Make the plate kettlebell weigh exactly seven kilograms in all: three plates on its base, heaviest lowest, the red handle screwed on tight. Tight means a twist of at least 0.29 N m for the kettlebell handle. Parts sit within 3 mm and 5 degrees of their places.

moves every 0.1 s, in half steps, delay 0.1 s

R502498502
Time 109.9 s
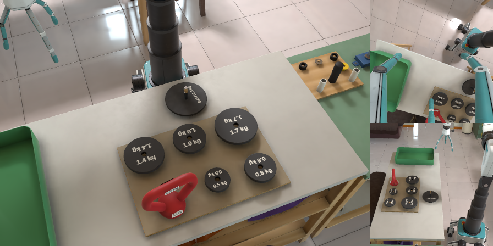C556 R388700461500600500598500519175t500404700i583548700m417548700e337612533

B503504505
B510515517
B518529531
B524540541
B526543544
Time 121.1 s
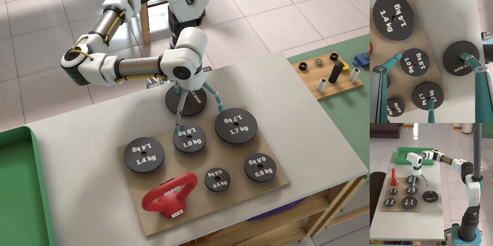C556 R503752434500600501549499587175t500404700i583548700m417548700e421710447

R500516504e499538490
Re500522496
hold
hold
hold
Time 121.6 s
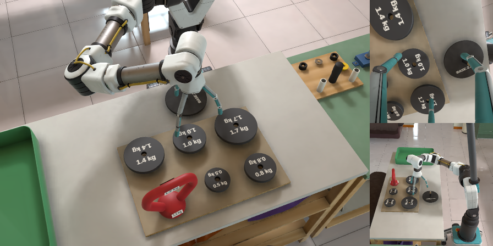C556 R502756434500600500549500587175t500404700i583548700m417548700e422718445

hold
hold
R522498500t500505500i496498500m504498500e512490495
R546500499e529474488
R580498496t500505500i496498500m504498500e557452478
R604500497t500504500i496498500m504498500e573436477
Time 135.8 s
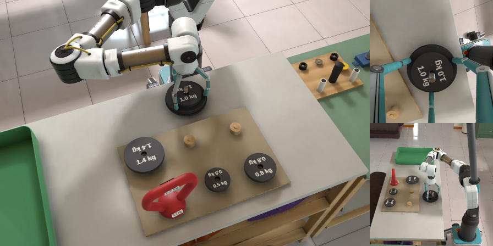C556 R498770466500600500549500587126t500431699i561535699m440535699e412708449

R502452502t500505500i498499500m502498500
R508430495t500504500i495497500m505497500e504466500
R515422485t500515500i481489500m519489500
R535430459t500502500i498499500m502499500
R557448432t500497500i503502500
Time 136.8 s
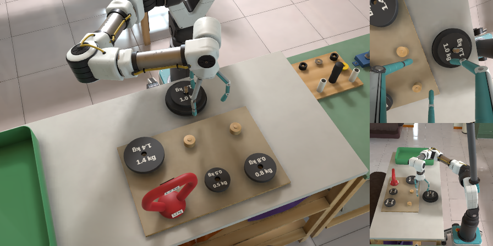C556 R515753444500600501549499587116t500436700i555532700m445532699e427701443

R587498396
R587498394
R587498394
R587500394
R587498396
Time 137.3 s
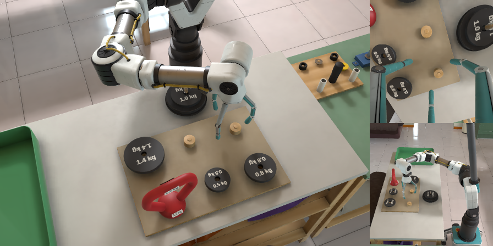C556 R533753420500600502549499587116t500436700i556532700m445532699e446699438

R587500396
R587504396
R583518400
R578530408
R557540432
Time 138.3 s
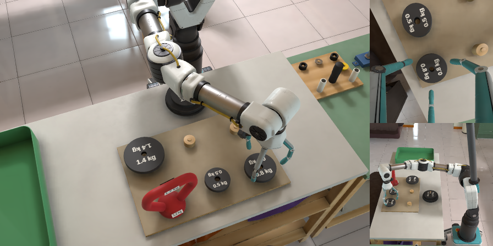C556 R557762390500600501548499587116t500436700i556532700m445532699e484700441

R502516504
R502534504t500502500i498498500m503499500
R500546504t500508500i493496500m507496500
R500544504t500512500i490494500m511494500
R500528504t500512500i490494500m510494500
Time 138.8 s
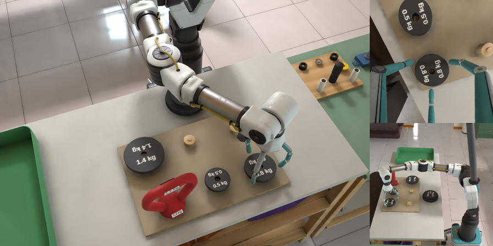C556 R557767390500600500549500587105t500441700i551529699m449529699e483702441

Rt500512500i490494500m503498500
Rt500505500m508495500
Rt500518498i475486497m525485497
Rt500531494i459477491m541476491
R500502504t500535493i454474489m545474489
R500502504
Rt500533494m544473489
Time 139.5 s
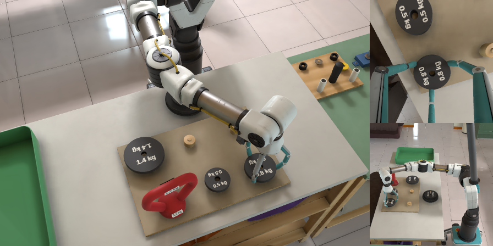C556 R557770390500600500548500587092t500450699i546527699m454527699e483704440

Rm545473489
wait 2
R502478504
R500454506
R499422508
R491398519
R469400544
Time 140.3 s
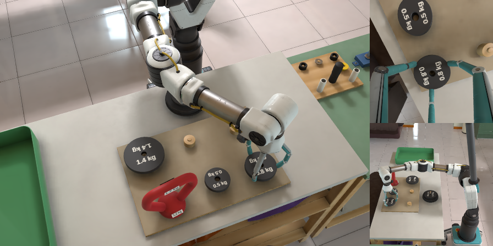C556 R557765390500600501549499587092t500450699i546527699m454527699e483702441

R447424570
R426450591
R419468604
R415482608
R415488610
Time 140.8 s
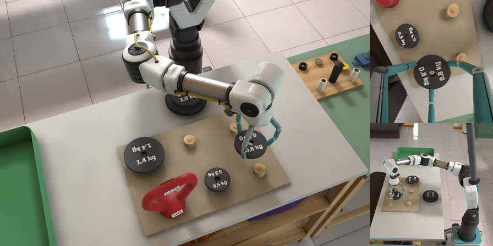C556 R546751403500600499549500587092t500450699i546527699m454527699e465696438

R415492610
R416492612
R416494612e407508511
R415492610m546474489e409506514
R415492610e413506518
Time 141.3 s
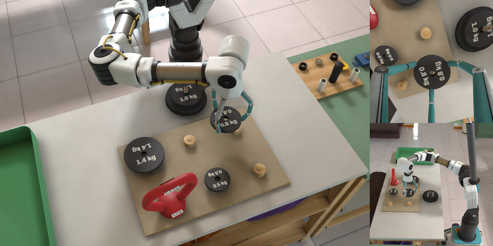C556 R528751426501600499549501587092t500450699i546528699m454527699e442699439

R417492610e417508520
R417494610e419508524
R417496608e422508526
R419498606e424504529
R423502602
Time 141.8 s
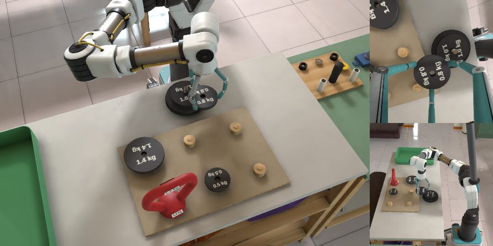C556 R510751449501600499549501587092t500450699i546527699m454528699e424699444

R440508582
R456512561
R478508534
R491502517
hold
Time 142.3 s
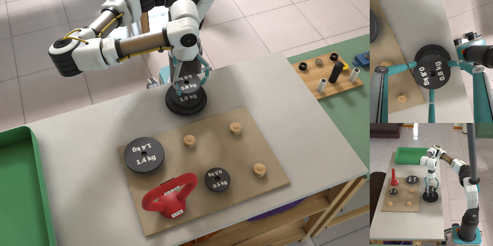C556 R498754465501600500549500587092t500450699i546527699m454528699e414701449

hold
Ri454475488m546474488
hold
R502496502
R504504502
R504512500
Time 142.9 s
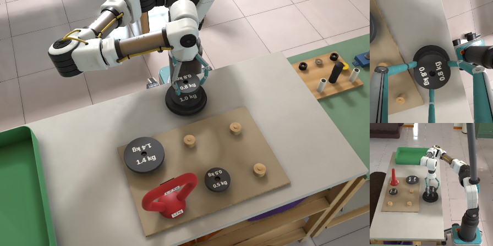C556 R498754466500600500549500587092t500450699i546528699m454528699e413701449

R502518502
R502522502t500532495m545475489
R500526504
R502530502
R502534502
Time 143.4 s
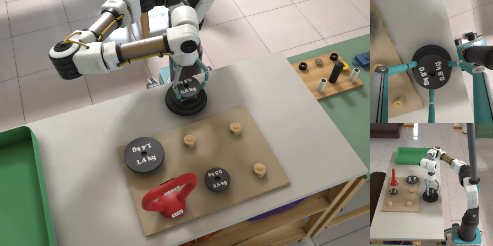C556 R498760465500600500549500587092t500450699i546528699m454528699e413704449

R502532504t500516498i476487497m524487497
R502524504t500499500i500500501m500500501
Ri501500500m499500500
Rt500499500i501501500m499501500
Rt500499500i501501500m499501500
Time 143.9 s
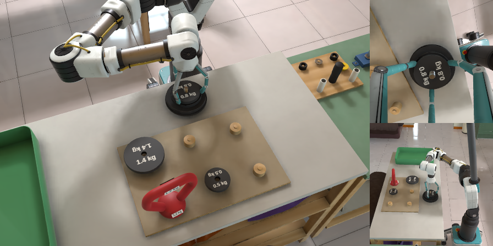C556 R498766466500600500549500587097t500448699i549529700m453529700e412707449

R500500502t500498500i501501500m498501500
Rt500490500i506504500m493503500
Rt500490501i507504500
Ri505502500
Ri500499500m499500500
R502486504
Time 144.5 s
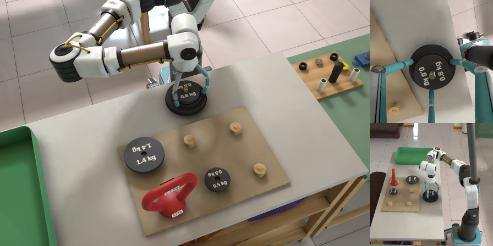C556 R498766465500600500549500587114t500437700i556533700m446532700e412707449

R502466504
R502436502500498500500t500505500i497498500m504497500
R502406502500492500500t500511500i492495500m509494500e502456502
R500384500500482500500t500511500i490494500m510494500e504444504
R500372494498474500500t500511500i490494500m510494500e503424510
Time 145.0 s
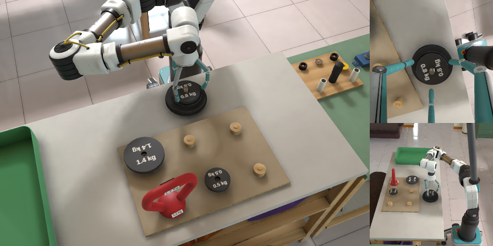C556 R498758465500600500547499588104t500442700i551529700m450529700e413703449

R498376476500470500500t500512500i490494500m510494500e493424517
R496390446500468500500t500512500i490494500m510494500e488426523
R492414416500466502500t500511500i489494500m510495500e484442523
R489440393500466500500t500505499i493497499m507496499e481458521
R488462381498466500500t500516496i481489495m520489495e487472515
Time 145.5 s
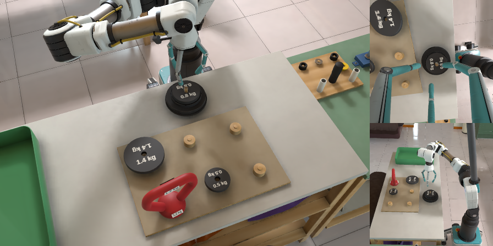C556 R497734457500600500527499596066t500461700i535520700m466520700e413687452

R485480373498468500500t500503500i497498500m503498500e494488506
R485490371498466500500t500498501i503501501m496502501e504500498
R485496371498466500500e506492498
R487500371498466500500e514490495
R487498371496466500500
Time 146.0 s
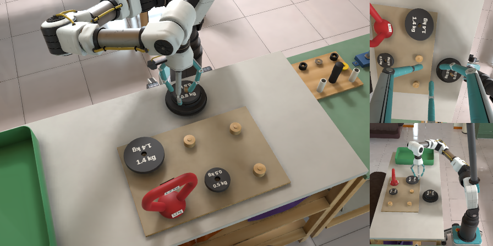C556 R494729430500600502503498600055t500466699i529517699m471517699e413684453

R487496373496466500500
R487496371496466500500
R487498371496466500500
R489500370498468500500
R487500373498468500500
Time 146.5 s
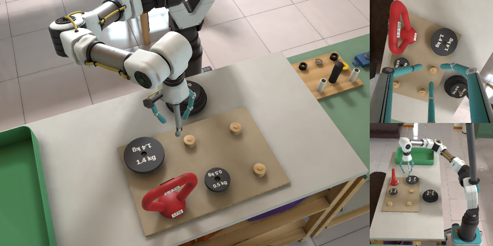C556 R490729402500600501478499598057t500465699i530517699m470517699e420683449

R489500372496466500500
R487504375496468500500
R490510378496474500500
R491516396496482500500
R495524424
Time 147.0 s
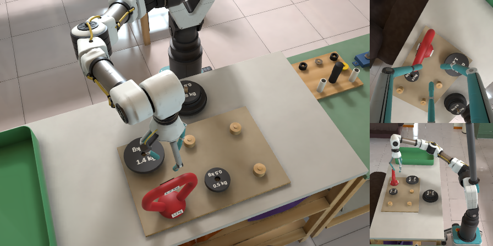C556 R486730374500600502456499590057t500465699i530517699m470517699e437683444

R497522456
R499514480
hold
hold
hold
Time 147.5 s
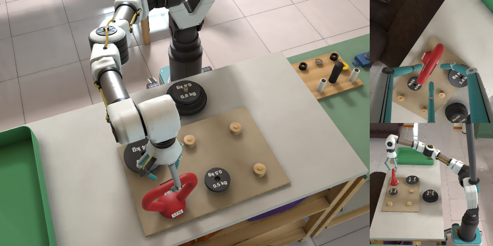C556 R485734363500600500453500588057t500465699i530517699m470517699e446684441

R502514506
R502532506
R500552506
R500560504t500502500i498499500m502499500
R500558504500498500500t500508500i493496500m507496500
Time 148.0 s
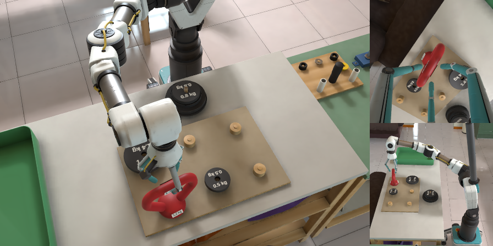C556 R485739363500600500453500588057t500465699i530517699m470517699e444686441

R502548504t500511500i490495500m510494500
R502528504t500511500i490495500m510494500
R502512504t500511500i490495500m510495500
Rt500511500i490494500m510495500
R500498504t500506500i495497500m505497500
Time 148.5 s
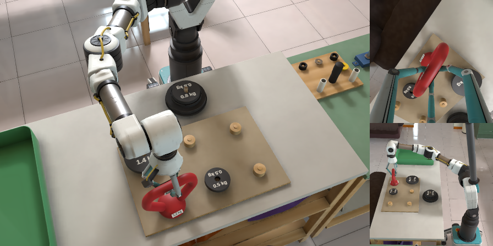C556 R485748363500600500452500588028t500480699i518511699m482510699e441691440

Rt500504498i496497498m504497498
Rt500510495i488493494m512493494
Rt500518492i479487490m521488490
Rt500519493i480488491m520488491
Rt500520493i483488492m517488492
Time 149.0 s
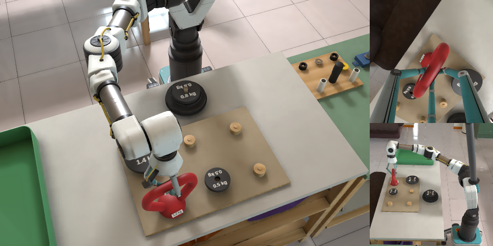C556 R485749363500600500452500588007t500485698i505506696m495506696e441691440

R500492506
hold
Rm516488492
R500482506
R500464506
R500438506500496500500
R502408506500490500500
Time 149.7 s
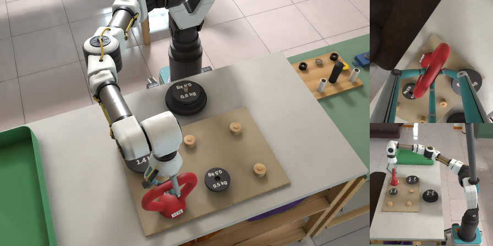C556 R485748363500600500452499588006t500487697i505506696m496506696e441691440

R505390516498480500500
R506396530498472500500
R506412558498466500500e479462513
R508432588500462500500e445472520
R512450611500460500500
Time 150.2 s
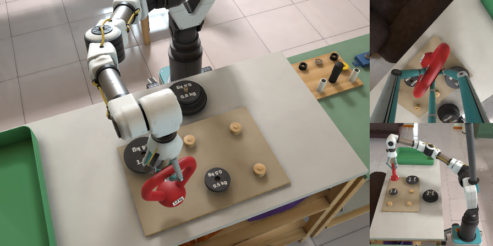C556 R486730367500600500440500580006t500487697i505506696m496506696e443682442

R513466627500460500500
R513478633502462500500
R513488635502462500500e424500527
R513490635502462498500e432496527
R515488635502460498500e442496526
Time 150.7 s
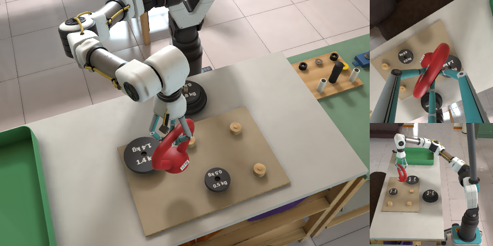C556 R488725391499600499419500559006t500487697i505506696m496506696e425680448

R515488635502460500500e449502522
R515490635502460500500e459508517
R515490635504462500500e465508514
R513490633504462500500e473502514
R515490633502462500500e477498514
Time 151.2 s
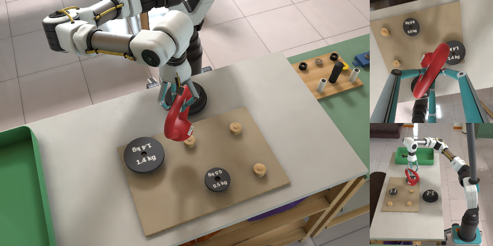C556 R492725419500600499406500533006t500487697i505506696m496506696e414680453

R515490635502462500500
R515492635502462500500
R515494631502462500500
R513494625502464500500
R512498615502470500500e500492502
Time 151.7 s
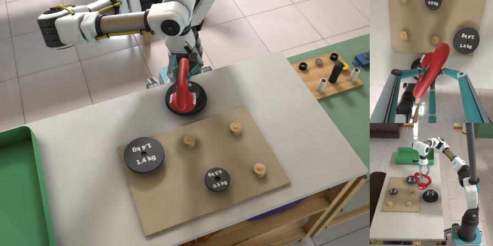C556 R495725447500600499400500505006t500487697i505506696m496506696e411679455

R510504591502478500500e500494502
R509510566e498500500
R507508542e496506498
R505502520e496506500
Re492506501
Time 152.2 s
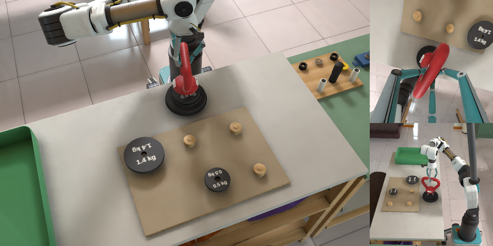C556 R497728465500600499401499490006t500487697i505506696m496506696e412677455

hold
R500490502502500500500
hold
hold
hold
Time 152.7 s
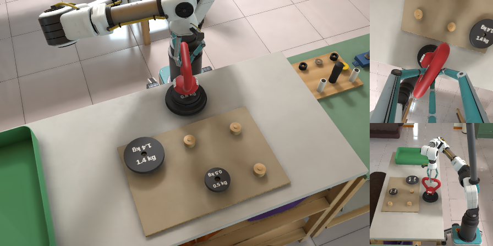C556 R497729466500600500401500490006t500487697i505506696m496506696e412678455

R500494504
R500498504
R500502504
R502502504
R502502504
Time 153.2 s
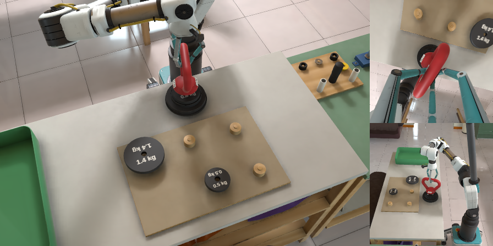C556 R497730466500600500401500490006t500487697i505506696m496506696e412678455

R502502504
R500502504
R500502504
R502502504
R502504504
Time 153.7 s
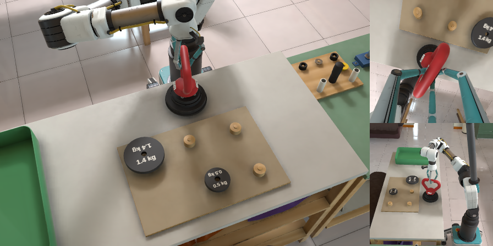C556 R497732466500600500401500490006t500487697i505506696m496506696e412680455

R502504504
R500502504
R500502504
R502490504
hold
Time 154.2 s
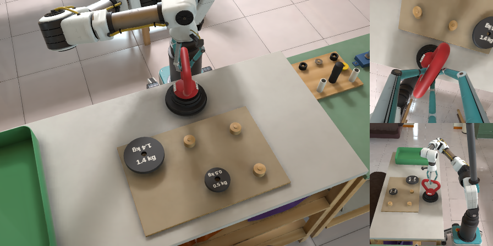C556 R497734466500600500401500490005t500487697i505506696m496506696e412681455

hold
hold
hold
hold
R500492506500518500500
R500494506500538500500
